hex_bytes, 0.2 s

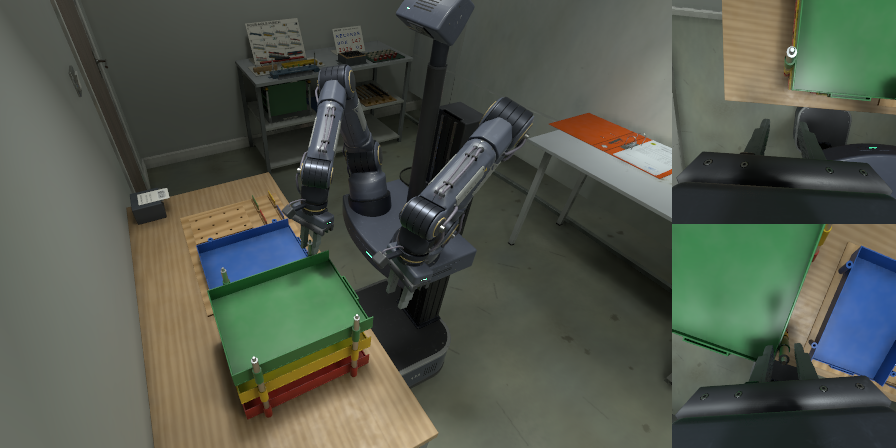R -71 735 762, -11 98 -14, -78 0 63, 29. L 144 698 561, -13 99 -7, -44 0 90, 40. Base. Camera 977, 0 65 76, 100 0 0

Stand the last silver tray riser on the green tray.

800800800800800800A3E800800800800800800A33800800800
